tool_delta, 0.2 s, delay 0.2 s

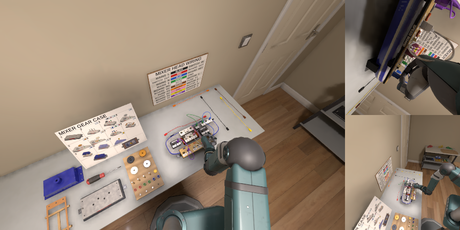R 260 811 353, 70 29 65, -69 6 72, 0, tips 17 42 106, 19 51 108, 7 45 63. Base. Head 82 58. Camera 930, 0 85 53, 100 0 0

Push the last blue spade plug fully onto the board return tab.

R500500500500500500512t501484501i498516499m500498508 B500500500
